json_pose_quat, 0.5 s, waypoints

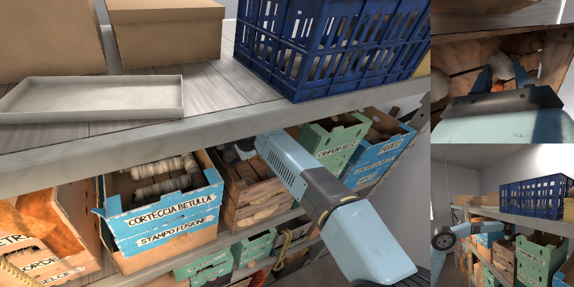R 719 476 1273, 31 39 -87, 54 68 49, 47. Camera 143 339 1836, 71 25 -66, 37 -93 4
{"arm": {"position": [0.719, 0.476, 1.273], "rotation": [0.084, 0.316, 0.914, 0.242], "gripper": 0.047}}

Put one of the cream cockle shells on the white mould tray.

{"arm": {"position": [0.721, 0.480, 1.271], "rotation": [0.082, 0.313, 0.916, 0.237], "gripper": 0.061}}
